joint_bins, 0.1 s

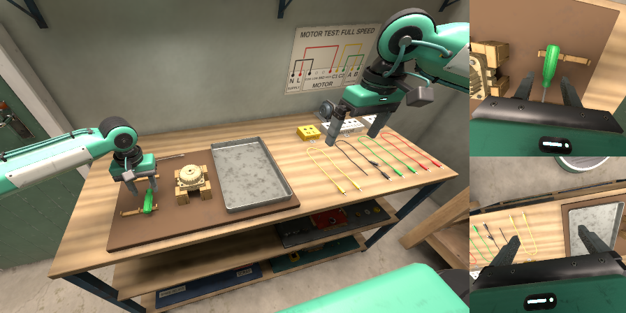R joints 143 75 -121 121 -69 101 -135, 423 -393 301, 0 0 -100, 0 100 0, 110. L joints 83 38 -88 101 87 -91 63, 570 153 91, -6 0 -100, 1 100 -1, 50. Torso joints 583. Base. Camera 135 -23 580, 71 -19 -68, -26 -97 0

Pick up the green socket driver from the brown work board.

128 128 128 128 128 128 128 255 125 128 127 127 125 131 127 116 128 128 128 128
